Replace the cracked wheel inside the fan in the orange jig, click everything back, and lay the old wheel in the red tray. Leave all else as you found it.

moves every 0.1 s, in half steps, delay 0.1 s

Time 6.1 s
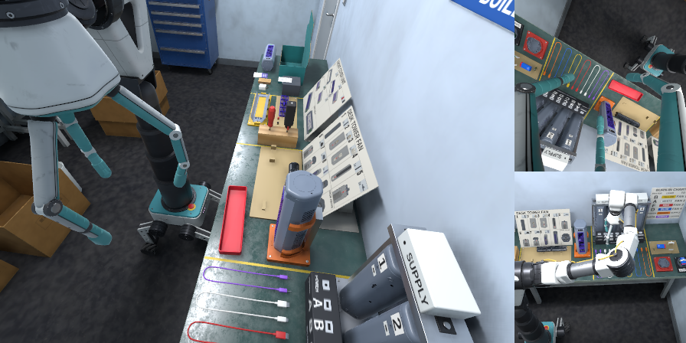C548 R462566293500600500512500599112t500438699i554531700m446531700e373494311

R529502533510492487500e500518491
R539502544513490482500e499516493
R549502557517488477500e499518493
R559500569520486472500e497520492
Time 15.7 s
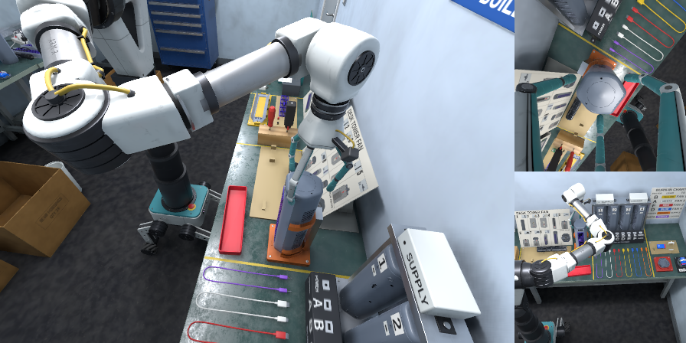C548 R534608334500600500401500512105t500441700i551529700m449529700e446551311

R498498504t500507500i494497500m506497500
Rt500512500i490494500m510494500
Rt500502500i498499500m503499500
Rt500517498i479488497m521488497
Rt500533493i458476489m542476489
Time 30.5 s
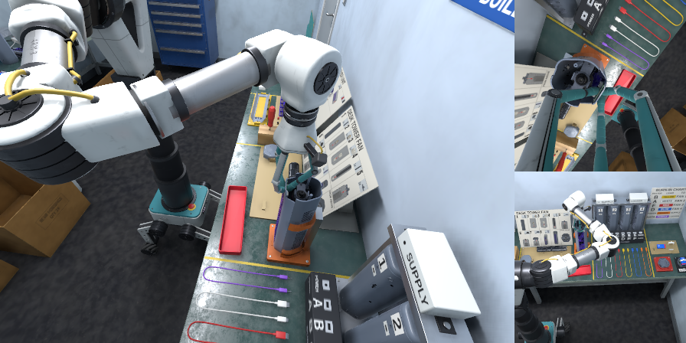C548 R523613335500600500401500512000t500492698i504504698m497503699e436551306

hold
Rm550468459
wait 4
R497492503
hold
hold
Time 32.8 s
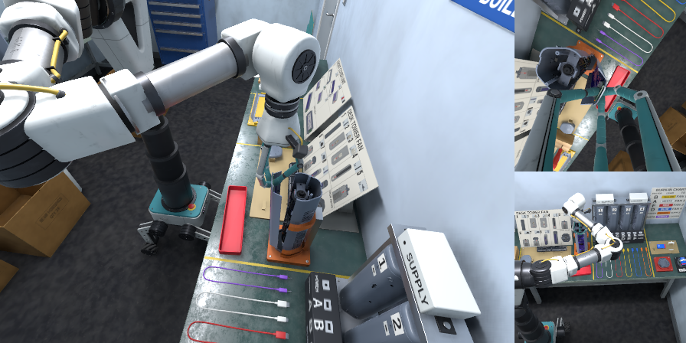C548 R514609337501600500401501512000t500493697i504503697m498504698e429549303

R477470516
R486480511
R492488507
hold
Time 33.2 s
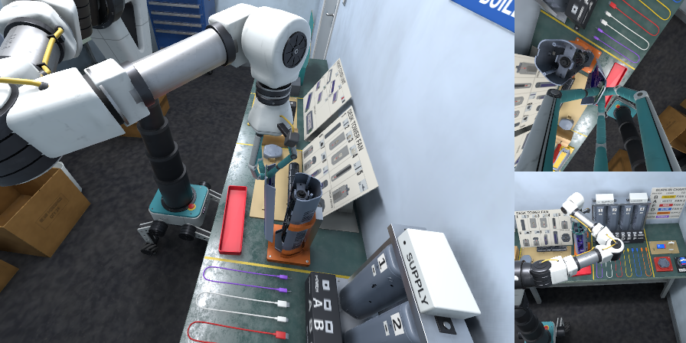C548 R510605339501600500401501512000t500493697i504503697m498504698e427547302

hold
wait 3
R498500504
hold
hold
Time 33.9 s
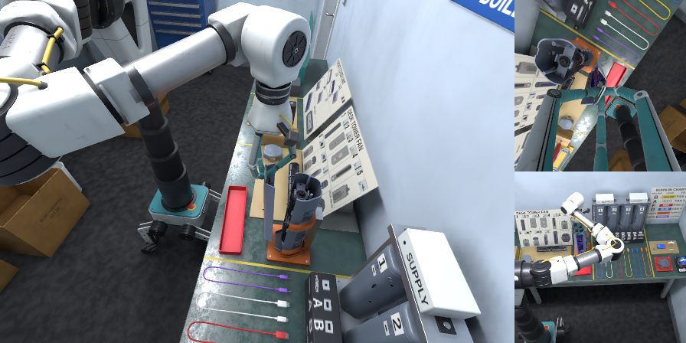C548 R510605339500600500401500512000t500493697i504503697m498504698e427547302

hold
hold
R499496511500506500500
R501498522500512500500
R502498543500522500500
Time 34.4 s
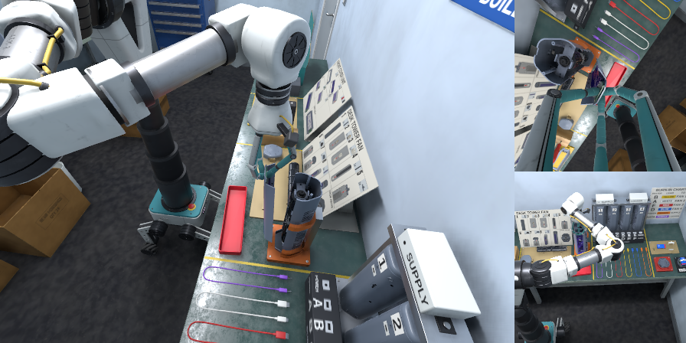C548 R510605339500600500401500512000t500493697i504503697m498504698e427547302

R505500562500532500500
R507500576500542500500
R508502583500546500500
R509502586500548500500e545510521
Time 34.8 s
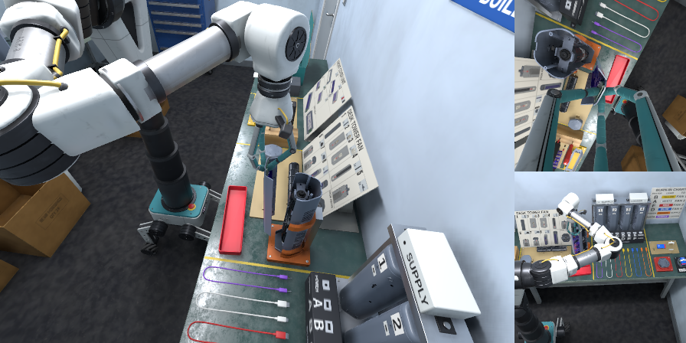C548 R511606347500600500404500529000t500493697i504503697m498504698e432549304

R508502587500548500500
R509502586500548500500
R508502587500548500500
R509502586500548500500
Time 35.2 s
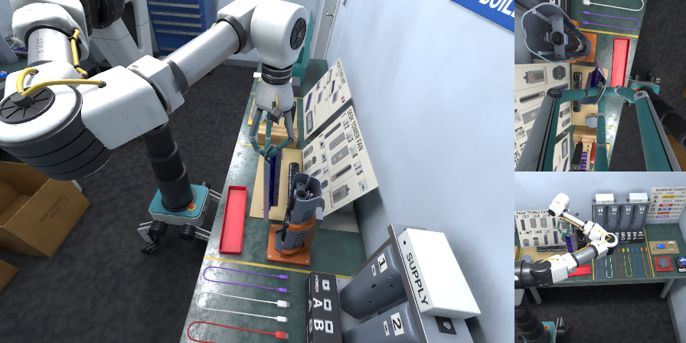C548 R513607361500600500416500554000t500493697i504503697m498504698e441551308

R509500586500548500500
R509502586500548500500
R509502586500548500500
R507502587500548500500e548504535
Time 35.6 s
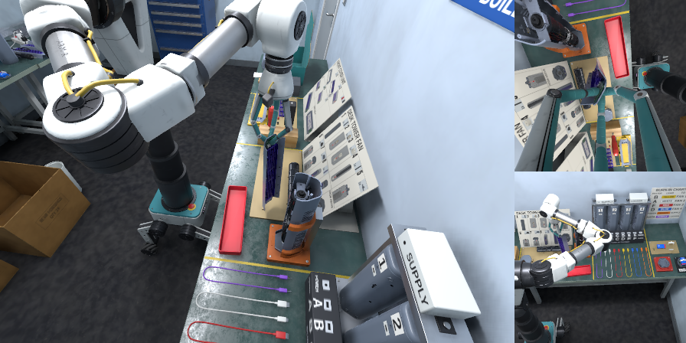C548 R515607375500600500434500575000t500493697i504503697m498504698e450554314

R507502587500548500500e547488532
R507502585500548500500e548484535
R509502586500548500500
R509502586500548500500
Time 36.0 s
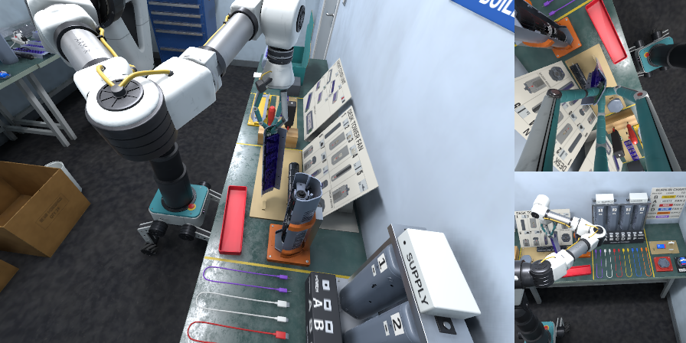C548 R517608389500600500457500590000t500493697i504503697m498504698e459553321

R509502586501548498500e547496546
R507502585501548498500e544482542
R507502585501546498500e544482544
R507504585500544500500
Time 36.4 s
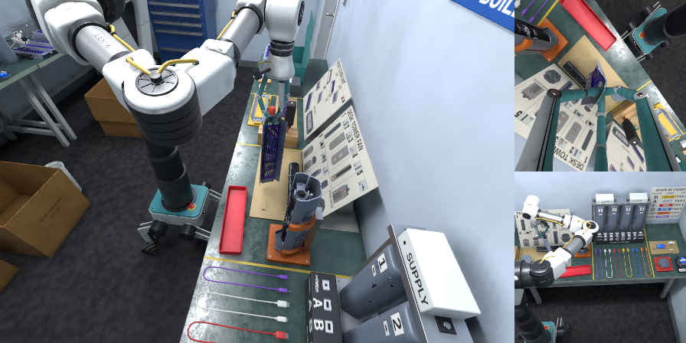C548 R519609401500600500480500598000t500493697i504503697m498504698e468552329

R508508583500540500500
R507512580500532500500
R506518578500522500500
R506526573
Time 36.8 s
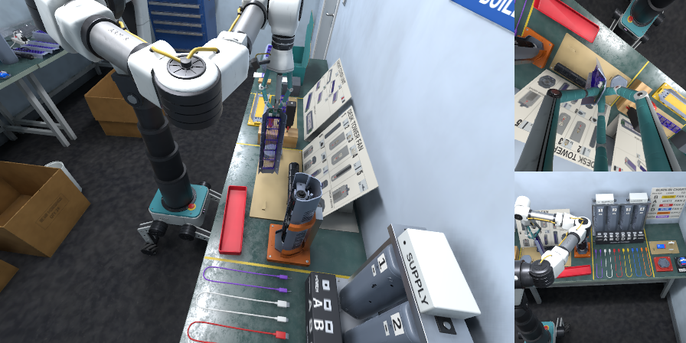C548 R521611416500600500507500600000t500493697i504503697m498504698e476552338

R506530564503506499500
R500526529512502497500
R495520487521500497500
R490514440533500495500
